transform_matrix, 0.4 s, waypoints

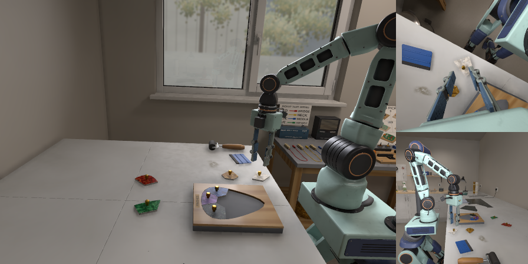R 236 -180 79, 1 0 -100, -67 74 0, 42. Base. Camera 502 670 450, -3 -95 -31, -100 1 4
matrix: -0.741 -0.672 0.009 0.236 -0.672 0.741 0.003 -0.180 -0.009 -0.004 -1.000 0.079; gripper: 0.042
base: 0.000 0.000 0.000

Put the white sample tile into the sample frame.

matrix: -0.741 -0.672 0.009 0.232 -0.672 0.741 0.002 -0.177 -0.008 -0.004 -1.000 0.033
